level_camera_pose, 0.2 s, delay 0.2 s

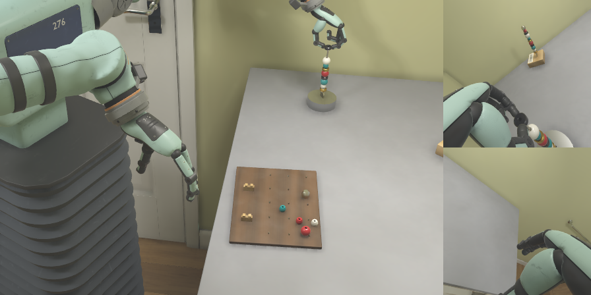R -81 566 682, 0 100 0, 84 0 -55, 81, tips 13 -10 103, 18 89 104, 3 90 105. L 284 703 1386, -4 98 -21, -98 0 18, 7, tips 15 -25 91, 15 -52 92, 6 -37 56. Base. Camera 875, 0 60 80, 100 0 0
R480642420500600500584500445081t500500500i500500500m500500500 L571676596496598479402500518007t500500500i500500500m500500500 B500500500

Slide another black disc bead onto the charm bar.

L571677597496598479402500518004t500498499i500502499
